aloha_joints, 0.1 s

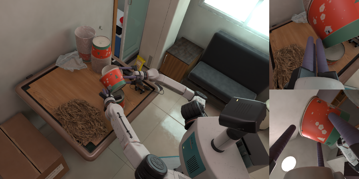R joints 134 147 59 120 128 35 19, 456 -592 257, 98 16 14, 10 22 -97, 105. L joints 111 -18 62 67 8 -5 125, 572 -473 243, 19 -90 -39, -96 -26 13, 11. Torso joints 659. Camera 596 276 1278, -17 -58 -79, -99 10 14
[1.937, -0.320, 1.086, 1.174, 0.148, -0.081, 2.174, 0.10, 2.347, 2.566, 1.035, 2.103, 2.226, 0.618, 0.333, 0.90, 0.659]

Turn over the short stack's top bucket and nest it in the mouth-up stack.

[1.927, -0.321, 1.088, 1.173, 0.143, -0.078, 2.168, 0.10, 2.347, 2.565, 1.012, 2.085, 2.356, 0.628, 0.082, 0.90, 0.659]
